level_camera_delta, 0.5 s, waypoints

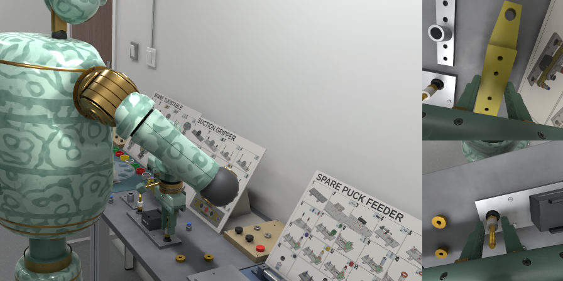R -76 690 1334, 0 100 0, -52 0 85, 28. L -114 682 1599, 0 100 0, 86 0 51, 40. Base. Camera 741, 2 30 96, 100 -7 0

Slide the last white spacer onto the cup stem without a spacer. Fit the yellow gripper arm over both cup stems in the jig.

R500478500500500500500 L500499500500500500492
